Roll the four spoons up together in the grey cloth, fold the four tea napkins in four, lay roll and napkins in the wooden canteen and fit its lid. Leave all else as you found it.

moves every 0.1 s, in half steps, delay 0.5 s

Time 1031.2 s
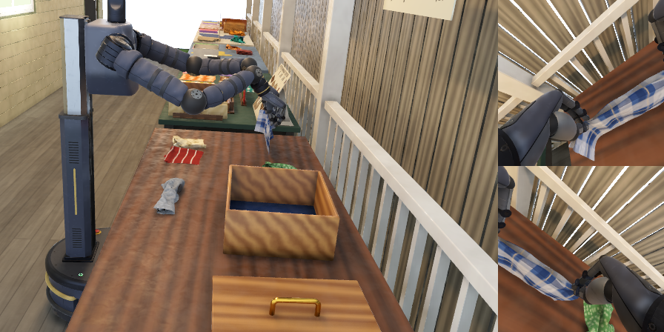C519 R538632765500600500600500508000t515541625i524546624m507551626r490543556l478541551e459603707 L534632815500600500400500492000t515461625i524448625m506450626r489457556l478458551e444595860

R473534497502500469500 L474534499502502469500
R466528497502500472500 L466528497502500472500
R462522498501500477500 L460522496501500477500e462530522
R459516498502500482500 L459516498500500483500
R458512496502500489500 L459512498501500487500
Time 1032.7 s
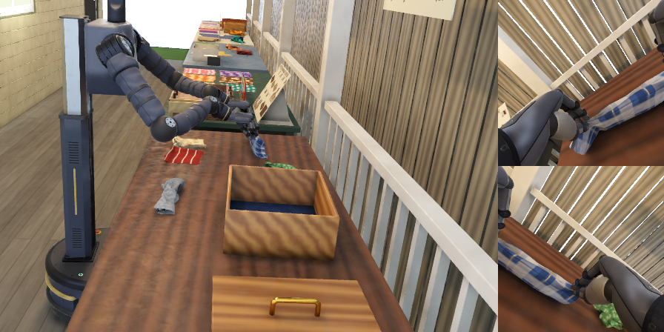C519 R515648763546589504588454506000t515541625i524546624m507551626r490543556l478541551e436625688 L512648814546589503411546494000t515461625i524448625m506450626r489457556l478458551e420617876

R464524498 L465524496
R464524498499500498500 L464524498
R464524498 L464524498502500499500
R466524497 L464524498
R466522497502500499500e480506490 L466524497499500498500
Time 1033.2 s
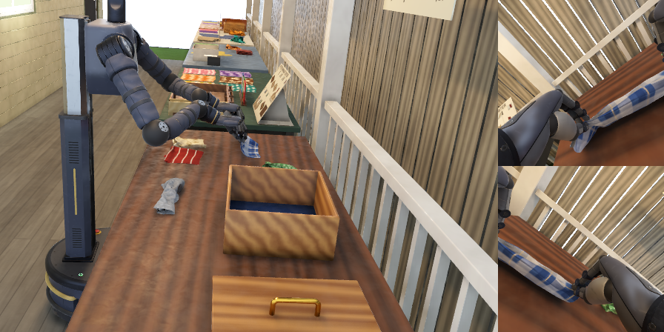C519 R505652763548588504588452506000t515541625i524546624m507551626r490543556l478541551e429629684 L501652813548588504412548494000t515461625i524448625m506450626r489457556l478458551e414620879

R466522497e481504491 L468522496499500498500
R469520498499500498500 L469520498
R474518499499500498500 L474516499
R480514500 L479514498
R484510499 L484510499
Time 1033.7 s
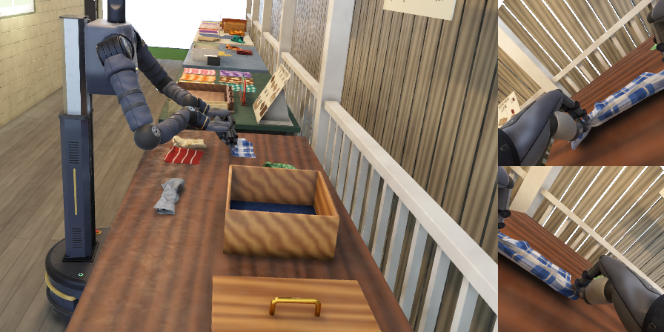C519 R495659762549587504587451506000t515541625i524546624m507551626r490543556l478541551e423632682 L491659812549587504413549494000t515461625i524448625m506450626r489457556l478458551e407624880

R489508498 L489508498502500499500
L494504499
hold
R500500500
hold
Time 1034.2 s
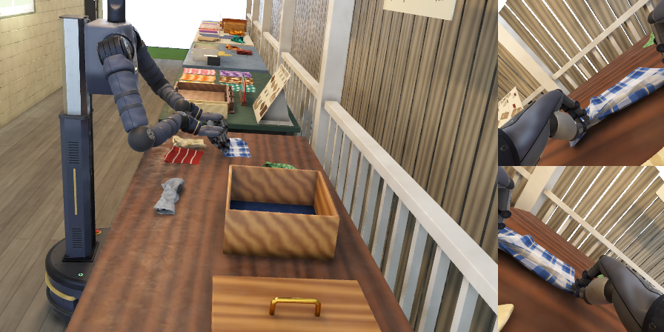C519 R487664762550587504587450506000t515541625i524546624m507551626r490543556l478541551e418634681 L484664812549587503413549494000t515461625i524448625m506450626r489457556l478458551e401626880

Ri497494497 Li497509497
Rt501512495i499500500m499496497r500499502l500499501 Lt501487495i498504498m500504497r500501502l500501501
Rt501498498i500510501m500507499r500499503l501498505 Lt501501499i500494500m501493499r500501503l501502505
Rt500488499i501518501m500515499r500498508l501497506 Lt500510499i500486500m501485499r501502508l500501506
Rt500486500i501513500m500515500r500499505l501499507 Lt500513500i500486500m501485500r500501505l501502507
Ri500512500
Rr500500502 Lt500505501i500497500m500496501r500500502l501501503
Rt500499500r500500502 Lt500501500r500500502
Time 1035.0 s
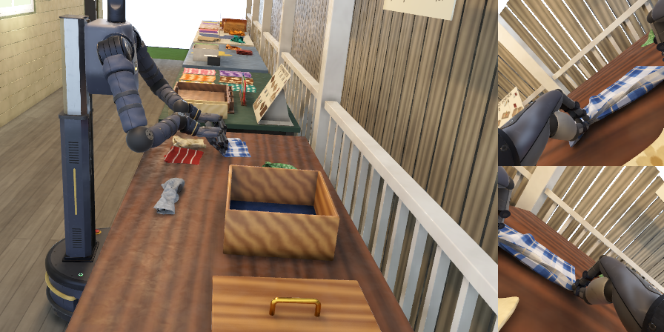C519 R486664761550587504587450506000t515541625i523546624m506550626r490543556l478541551e416634680 L483664812550587504413550494000t515461625i524448626m506450626r489457556l478458551e400627880

Rm500499500l500500501 Lm500501500r500500502
Rm500499500r500500502 Lr500500502
hold
Rr500499501 Lr500501501
Rr500499501
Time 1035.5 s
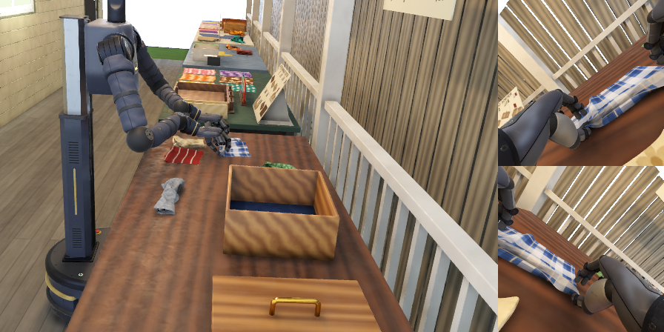C519 R486664761550587504587450506022t515528624i524564625m506566625r490541563l479539559e416634680 L483664812550587504413550494024t515473624i524434625m507434625r490459563l479461559e400627880

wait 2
R494494499 L494494499498500501500
R489486498500500503500 L489486498498500504500
R488476497499498508500 L487476499499502508500e508486511
R489468495499496513500 L488468501499504513500e514478517
R493458497498492518500 L495458503500508517500e521470519
R498452501496486522500 L501452502501512522500e526462523
R501454502494480522500 L510456503502520523500
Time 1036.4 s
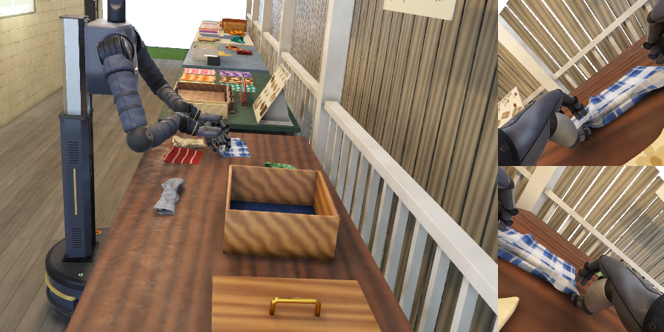C519 R486664761550587504587450506023t515528624i523565625m506566625r490540566l479539560e416634680 L482664811549587504413549494023t515472624i524434626m507434625r490460566l479461560e400626881

R502460503494474519500 L518462504502526520500
R505470507493470517500 L524468510504530517500
R505476507492468513500 L527476510505532514500
R505480507494468512500 L529480509505532514500
R504482509494468512500 L530482508505532514500
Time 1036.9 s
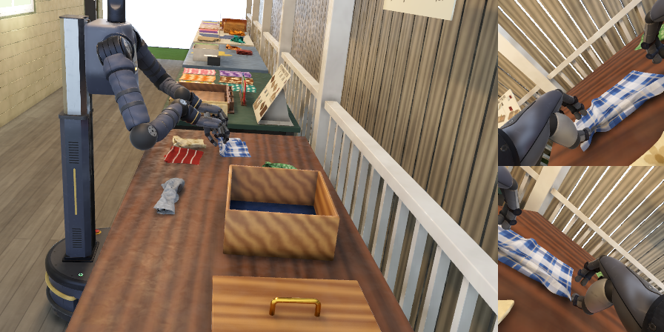C519 R483654761537593505592463513023t515528624i523565625m506566625r490540566l479539560e421630677 L480654812537593501407537499023t515472624i524434626m507434625r490460566l479461560e404620885

R504482509494468512500 L530482508505532514500
R506482508494468512500e532458489 L530482511505532514500
R506480508494468512500 L530480511504534512500
R503480508494468512500 L530480511504534512500
R503482508494468512500 L529482509504532512500
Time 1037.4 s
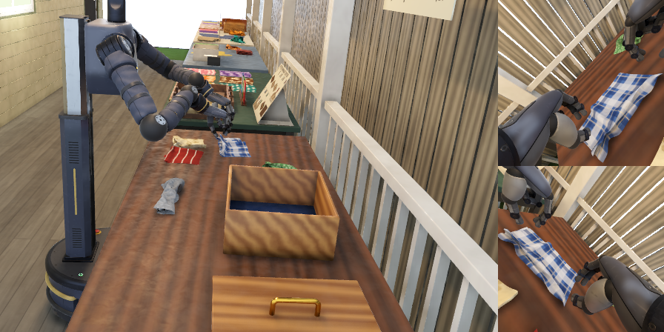C519 R484646762521598506589479541023t515528624i523565625m506566625r490540566l479539560e430620673 L486646814521598497406521527023t515472624i524434626m507434625r490460566l479461560e411606892

R505484507493470510500 L526484506505530511500
R505486507494476509500 L522486504504524509500
R502490506497482507500 L515488504502518506500e520482490
R500494503498490504500 L507494503
L500498500501502502500
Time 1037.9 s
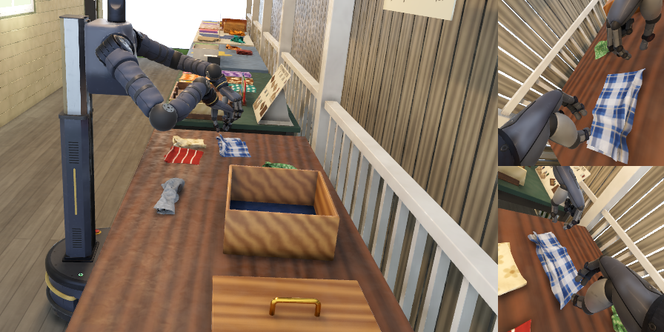C519 R484641765508600504573491567023t515528624i523565625m506566625r490540566l479539560e439610671 L494641816508600497418508556023t515472624i524434626m507434625r490460566l479461560e418594893

hold
L500500500
R501502502t500496500i500505500m500505500
R501508509500508500500t500493500i500507500m500507500
R503514518500516500500t500494500
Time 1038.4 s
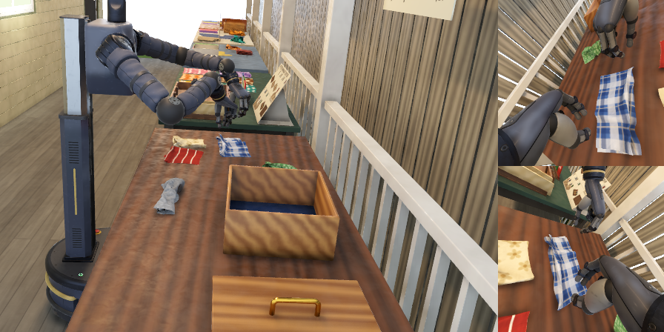C519 R485638766500600500559500581023t515528624i523565625m506566625r490540566l479539560e444605672 L499638818501600499430501571023t515472624i524434626m507434625r490460566l479461560e424589890

R505520524500524500500
R507524527500530500500
R508526531500532500500
R507528534500532500500
R507528534500534500500
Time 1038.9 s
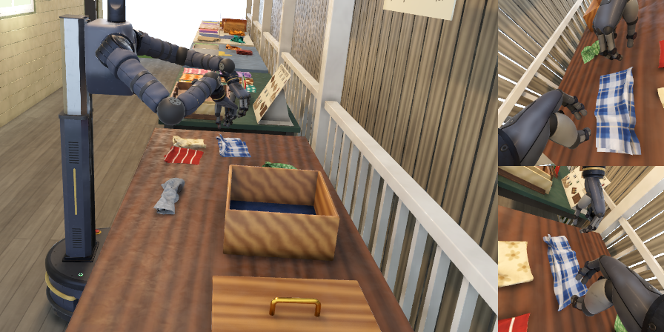C519 R485639768500600500562500579032t515523624i523570625m506571625r490540566l479539560e444605673 L499638818500600500430500572023t515472624i524434626m507434625r490460566l479461560e425589890

R507528534500534500500
R509530533500534500500
R507530534499534498500
R507532537499532498500
R507534537500530500500
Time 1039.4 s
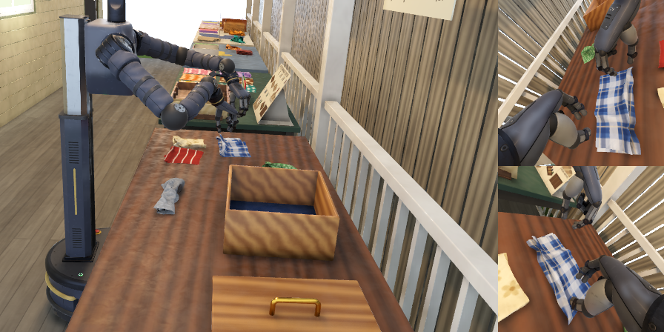C519 R487646776500600500582500557036t515522624i524572625m506572625r490540566l479539560e445613684 L499638818500600500430500571023t515472624i524434626m507434625r490460566l479461560e425589890

R507536530500526500500e499516547
R504538522500520500500
R502536513500512500500
R501530504
R500522500
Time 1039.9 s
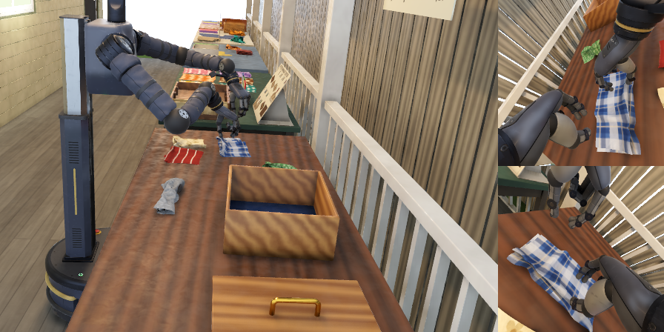C519 R490655786499600500596500528036t515522624i524572625m506572625r490540566l479539560e446621700 L499638818500600500430500571023t515472624i524434626m507434625r490460566l479461560e425589890

R500516500
R500508500
hold
hold
hold
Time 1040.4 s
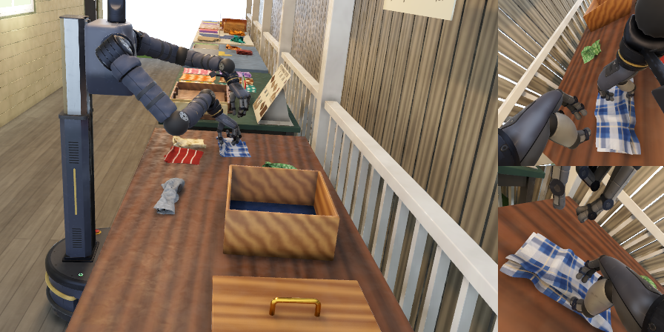C519 R491664790499600500599501516036t515522624i524572625m506572625r490540566l479539560e444625708 L499638818500600500430500571023t515472624i524434626m507434625r490460566l479461560e425589890

hold
R500502500
Rt500499500
R498502501
R500504500
hold
R499502498
R499504498
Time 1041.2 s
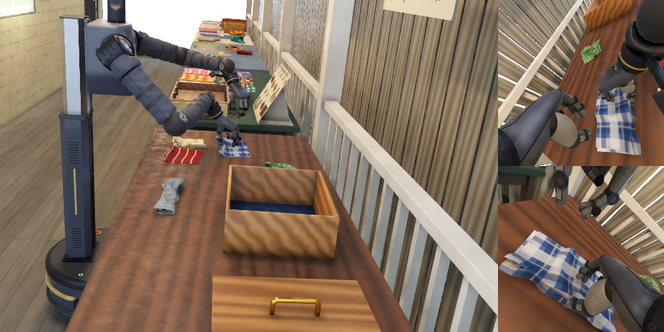C519 R491666790499600500599501516036t515522624i524572625m506572625r490540566l479539560e443626708 L499638818500600500430500571023t515472624i524434626m507434625r490460566l479461560e425589890

R500504500
hold
hold
hold
hold
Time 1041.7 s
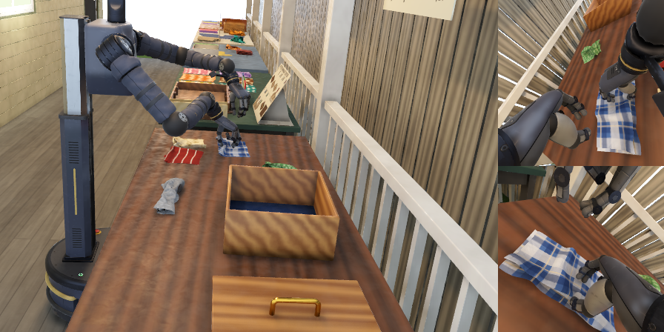C519 R491667790499600500599501516036t515522624i524572625m506572625r490540566l479539560e443626708 L499638818500600500430500571023t515472624i524434626m507434625r490460566l479461560e425589890

R500502500
R500504500t500498501
hold
R499504498
hold
R500506500
hold
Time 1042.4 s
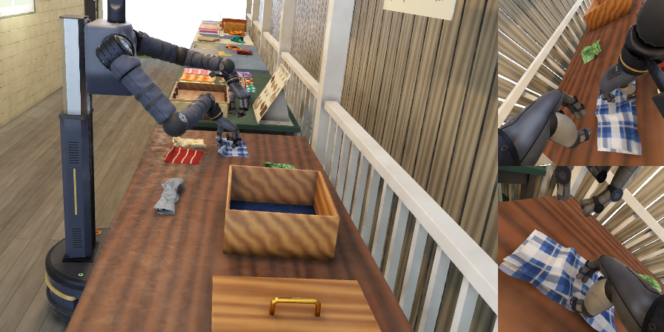C519 R491667790499600500599501516036t515521624i523572625m506572625r490540566l479539560e443626708 L499638818500600500430500571023t515472624i524434626m507434625r490460566l479461560e425589890

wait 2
Rm500500501
R497506500t500494500i501505501m500504501
R496506498t500484499i501515500m500514500
R493506497t501477499i500522500m500522500
R493506497t501477498i500522499m500522499
R493506497t500493499i500516498m500517499
R493506497t500502500i500505499
R493506497t499506501i500495500
R493506497t500504501i500492501m501502501
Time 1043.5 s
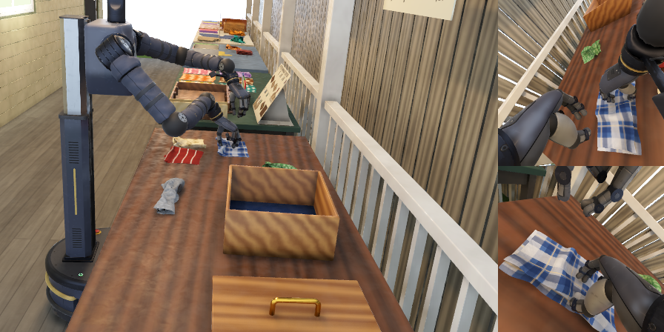C519 R491667790499600500599501516038t515520625i524574625m506573625r490540566l479539560e443626708 L499638818500600500430500571023t515472624i524434626m507434625r490460566l479461560e425589890

R493508497i500493501m501499501
R493508497i500495501m501496501
R493508497m500494502
R490508497i500496501m500492502
R490510497m500492501
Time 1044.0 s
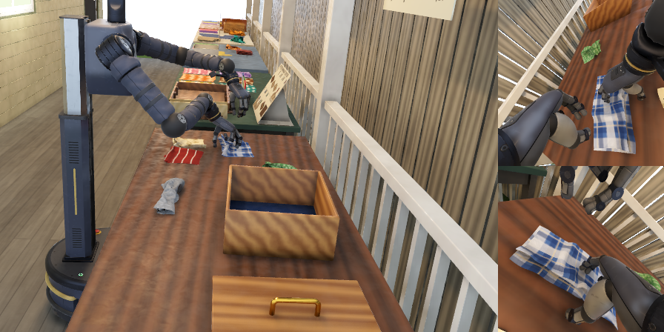C519 R489668790500600500599500516080t515502624i524596624m506598624r490540566l479539560e442627708 L499638818500600500430500571023t515472624i524434626m507434625r490460566l479461560e425589890

Rm500490501
Rm499491501
Ri499499500m499492501
Ri499499499m499492500
hold
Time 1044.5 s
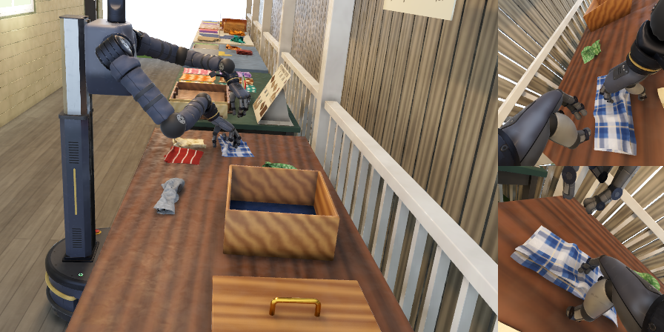C519 R487668790501600501599499516073t515505625i524589626m507597625r490540566l479539560e441627707 L499638818500600500430500571023t515472624i524434626m507434625r490460566l479461560e425589890

Ri500500499
Ri501502500
hold
Rm500498501
hold
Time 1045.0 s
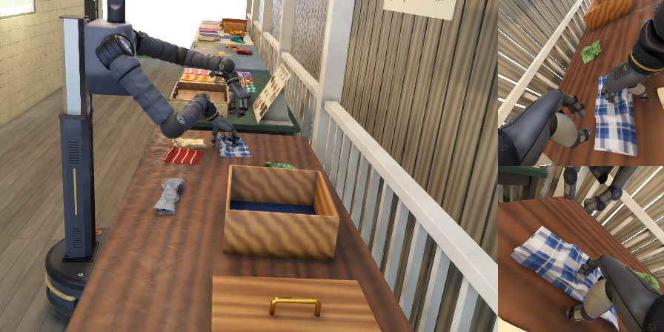C519 R487667790501600501599499516069t515505625i523587626m506590625r490540566l479539560e441627707 L499638818500600500430500571023t515472624i524434626m507434625r490460566l479461560e425589890

hold
R498502497m500499501
R498492497t499499499
R500480497t500499500
R500468497500498503500m500501500
R498460494498492501500m500502499
R499458491498484501500t500501500m500503499
R498464484501476502500
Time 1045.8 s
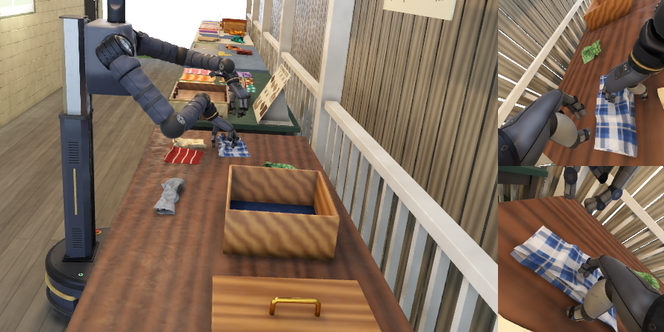C519 R486667789500600500599500516068t515505625i524589625m506587626r490540566l479539560e441627707 L499638818500600500430500571023t515472624i524434626m507434625r490460566l479461560e425589890

R496470481501472502500m500501500
R495476479500470500500
R495478479500468500500e508474453
R495480476501468502500
R495480476501468502500
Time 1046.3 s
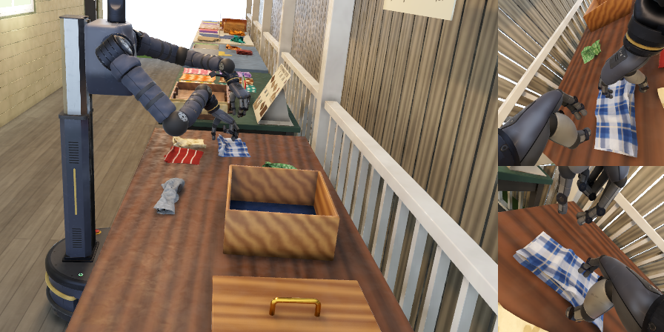C519 R486658788499600500597501525069t515504625i524589625m506589625r490540566l479539560e444625705 L499638818500600500430500571023t515472624i524434626m507434625r490460566l479461560e425589890

R496480478500466500500
R495480479500468500500
R495480479503468500500
R496480478501468502500
R496482478500470500500
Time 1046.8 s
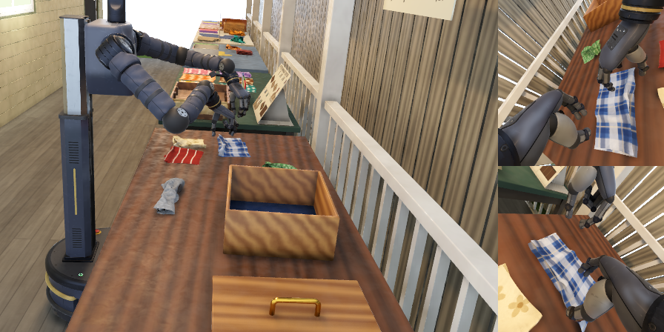C519 R485651782498600499585502552069t515505624i524589625m506589625r490540566l479539560e446618693 L499638818500600500430500571023t515472624i524434626m507434625r490460566l479461560e425589890

R496482481500472500500
R496486483501476502500
R496490488501484502500
R498494494500492500500
hold
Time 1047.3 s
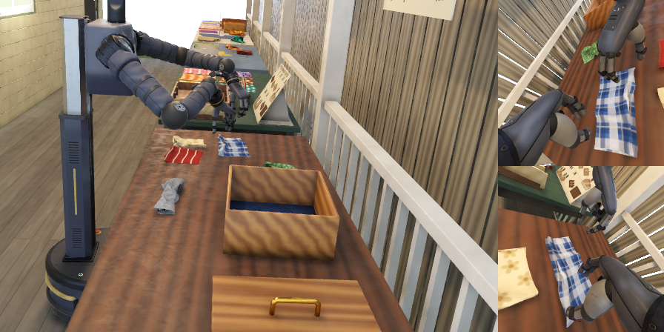C519 R484646776499600499565501576069t515505624i524589625m506589625r490540566l479539560e446612682 L499638818500600500430500571023t515472624i524434626m507434625r490460566l479461560e425589890

R500500500
hold
R501500502500498500500t500504500i500495500m500496500 L502500499500502500500t500504500i500496500m500495500
R501504504500490500500t500512500i500488500m500488500 L505504494500508500500t500507500i500493500m500492500
R503506508500478500500i500488500m500488500 L510510490500516500500
